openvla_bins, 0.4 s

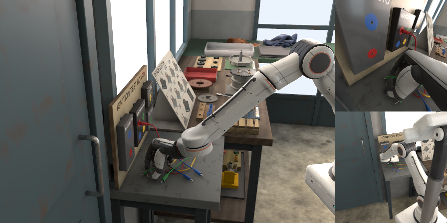R -73 224 1271, -45 81 39, -22 -52 82, 8, tips 25 46 154, 25 87 157, 9 61 105, -15 57 94, -31 55 84. Base. Camera 724, -1 -91 -41

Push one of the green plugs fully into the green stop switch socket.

128 128 128 128 128 128 2 128 130 128 129 123 128 128 128 128 129 128 128 128 128 128 128 128 128
